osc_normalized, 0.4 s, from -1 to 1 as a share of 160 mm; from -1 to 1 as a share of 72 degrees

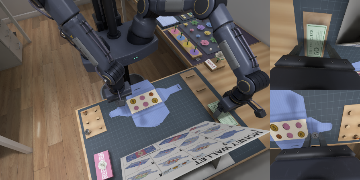R 419 -115 52, 0 0 -100, 0 -100 0, 26. L 649 302 39, 0 0 -100, -2 -100 0, 85. Base. Camera 799 -152 694, -54 16 -82, 38 92 -7

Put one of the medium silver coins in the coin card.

[0.161, 0.583, -0.041, 0.000, 0.000, 0.000, 0.60, -0.001, 0.003, 0.000, 0.000, 0.000, 0.000, -0.54, 0.000, 0.000, 0.000]
